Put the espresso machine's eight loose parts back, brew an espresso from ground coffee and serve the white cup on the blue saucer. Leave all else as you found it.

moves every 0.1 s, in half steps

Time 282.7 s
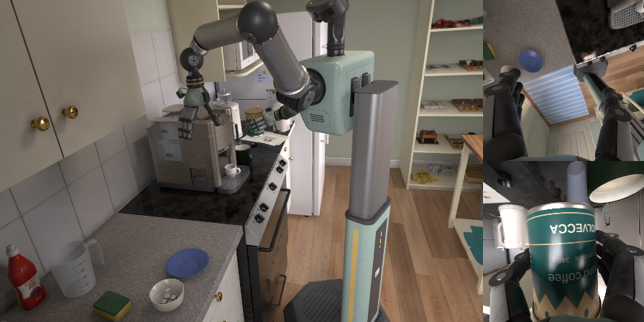C524 R509640692419541542454500411092t500444645i523553647m500554647r477552647e628577700 L458585525500600501567500574126t500576645i523426647m500426647r477426647e511503472

R517468403500450500500
R514470403500450500500e538472499
R509474402500450500500e524472500
R504476399500450500500e513478501
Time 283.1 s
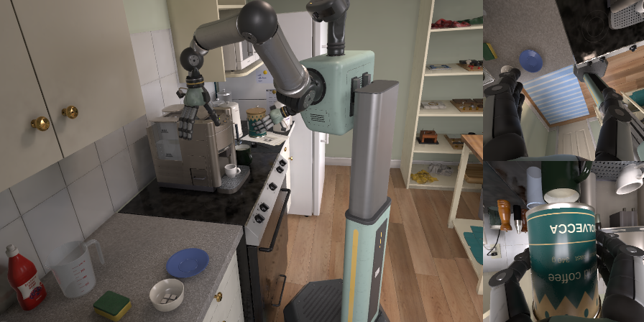C524 R511634670409541510489501401092t500444645i523553647m500554647r477552647e636572700 L458585525500600501567500574126t500576645i523426647m500426647r477426647e511503472

R499478398500450500500e499484501
R495482400500450500500e485480505
R491484399499450501500
R487486397500450500500
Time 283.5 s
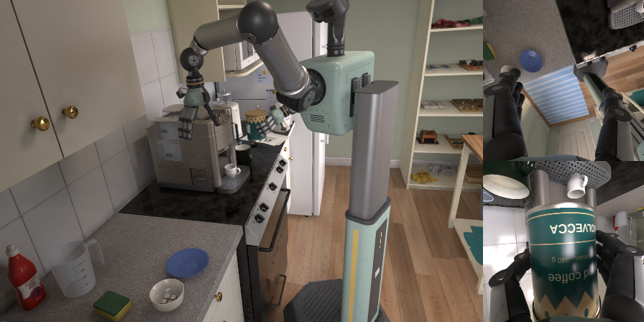C524 R510631647412540476526500403092t500444645i523553647m500554647r477552647e634569701 L458585526500600501567500574126t500576645i523426647m500426647r477426647e511503472

R483488402500450500500
R477490405499452499500e427484505
R478496414499458499500e424488502
R478498428500464500500e429490499
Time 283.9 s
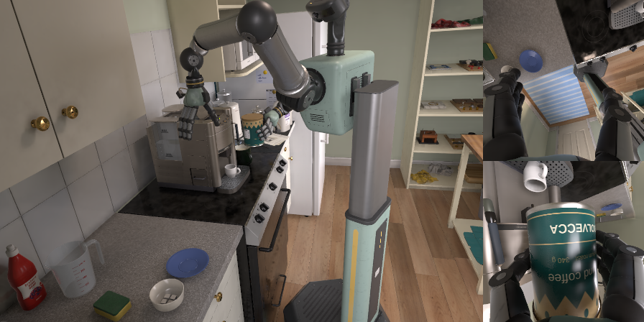C524 R505630627424541449556500417092t500444645i523553647m500554647r477552647e619566702 L458585525500600501567500574126t500576645i523426647m500426647r477426647e511503472

R484498443500472500500e442494497
R489496455500478500500e451496495
R497498473500486500500e471500496
Re489498498
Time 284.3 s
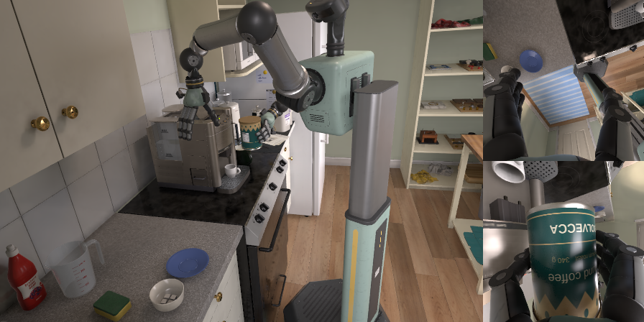C524 R503630619432541439567500426092t500444645i523553647m500554647r477552647e609565701 L458585525500600501567500574126t500576645i523426647m500426647r477426647e511503471

R504498501
hold
hold
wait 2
L504500498503498500500
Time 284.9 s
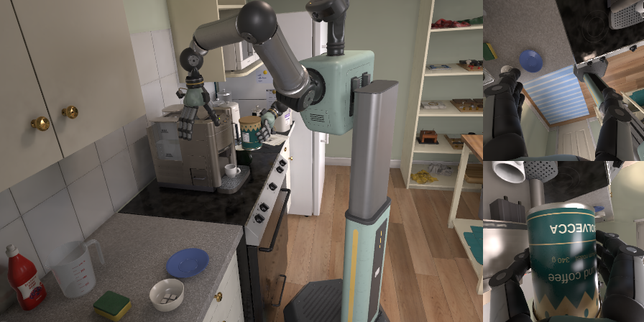C524 R503630619432541439567500426092t500444645i523553647m500554647r477552647e609565701 L458585525500600501567500574126t500576645i523426647m500426647r477426647e511503471

L504502498505492497500
L507506498510488495500
L507510498512484495500
L507514501516478490500e492542469
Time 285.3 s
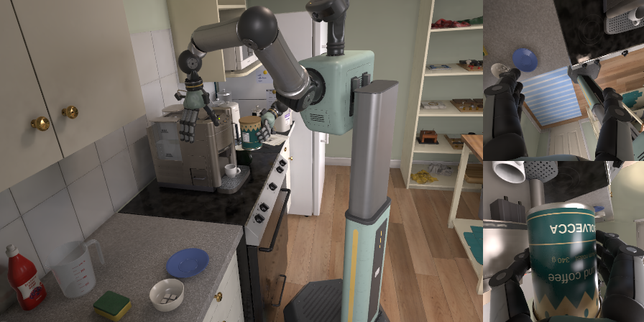C524 R503630619432541439567500426092t500444645i523553647m500554647r477552647e609565701 L458587525502600508561493579126t500576645i523426647m500426647r477426647e511507467

L507516504519476487500e487552467
L509520508522474484500e484558464
L511522515523472483500e482564466
L511524523524472479500e477572469
